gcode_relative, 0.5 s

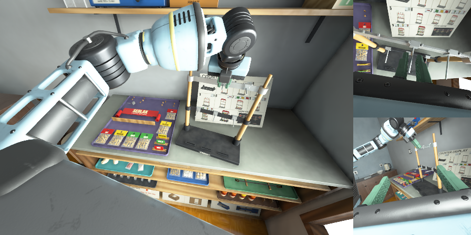R 362 -366 293, 40 90 19, 91 -40 -1, 101. L 583 19 359, 54 -2 -84, -2 -100 1, 17. Base. Head 21 42. Camera 112 29 584, 69 26 -67, 35 -94 0

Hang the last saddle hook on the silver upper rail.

T2 G91 G1 X-35.5 Y49.0 Z11.4 A-2.2 B2.8 C3.6 S19.7
